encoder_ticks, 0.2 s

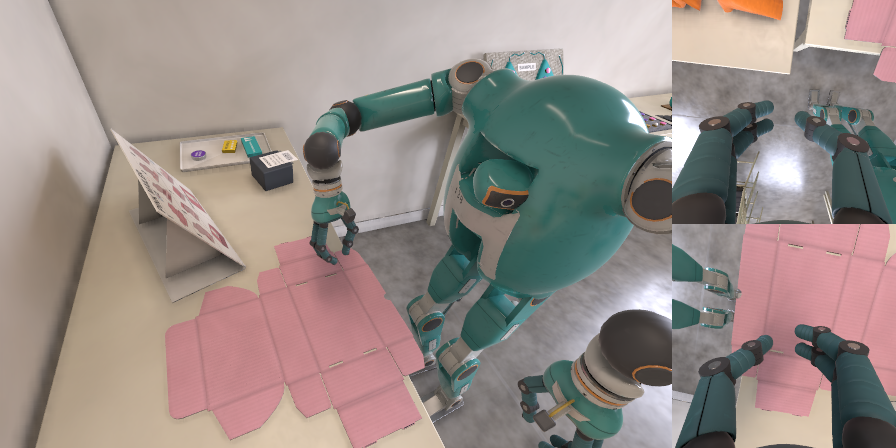R joints 67 41 -49 98 83 -90 51, 444 -57 143, -7 30 -95, 97 23 0, 24, tips 0 -21 146, 12 20 147, -12 20 147. L joints 18 96 -15 127 -89 82 -49, 306 388 155, 0 0 -100, 0 -100 0, 23, tips 0 21 145, 12 -19 146, -12 -19 146. Torso joints 484. Base. Camera 677 429 699, -32 -68 -66, -92 38 4
2807,2510,1496,3165,2989,1025,2624,24,0,-21,146,12,20,147,-12,20,147,2251,3140,1879,3498,1038,2980,1495,23,0,21,145,12,-19,146,-12,-19,146,484,0,0,2048

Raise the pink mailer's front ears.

2747,2572,1510,3203,3007,1076,2814,24,0,-21,146,12,20,147,-12,20,147,2250,3141,1880,3499,1039,2979,1495,23,0,21,146,12,-20,146,-12,-20,146,484,0,0,2048
